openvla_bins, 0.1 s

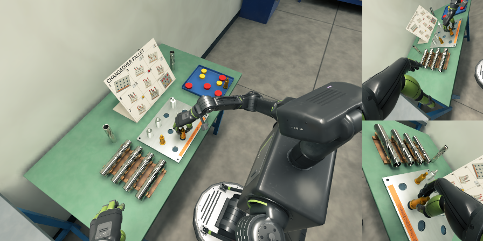R 10 57 1031, 0 56 83, -100 5 -3, 16, tips 15 32 124, 24 62 125, 5 64 125, -10 43 56, -22 42 51. L -168 306 566, 0 55 84, 25 81 -53, 96, tips 15 12 123, 21 -106 124, 4 -106 125, -13 -107 122, -28 -104 102. Base. Camera 977, 0 -56 -83

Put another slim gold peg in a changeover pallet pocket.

128 129 129 128 128 128 2 128 128 128 128 128 128 128 128 128 128 128 128 128 128 128 128 128 128 128 128 128 255 128 128 128 128 128 128 128 128 128 128 128 128 128 128 128 128 128 128
